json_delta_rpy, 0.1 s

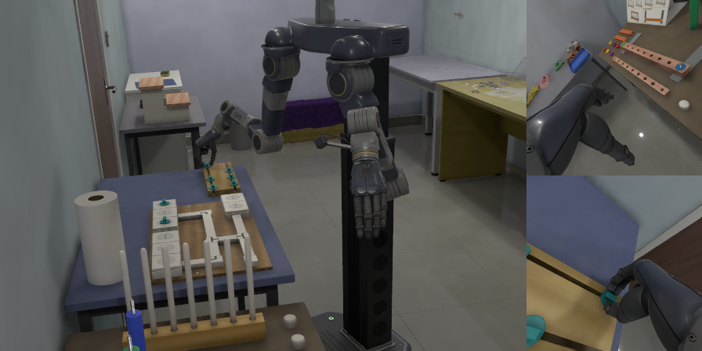R 237 -619 44, 0 0 -100, 95 -33 0, 19, tips 15 30 125, 24 64 125, 6 63 125, -10 40 66, -22 39 60. L 268 537 216, 0 0 -100, -50 -87 0, 96, tips 15 12 123, 21 -106 124, 4 -106 125, -13 -107 122, -28 -104 102. Base. Camera 976 1588 772, -39 -86 -33, -90 43 -6

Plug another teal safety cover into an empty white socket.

{"right": {"grip": 0.18, "thumb": {"thumb_x": -0.1, "thumb_y": 3.0, "thumb_z": 0.0}, "index": {"index_x": -0.1, "index_y": -2.3, "index_z": 0.2}, "middle": {"middle_x": 0.1, "middle_y": -3.4, "middle_z": 0.7}}}
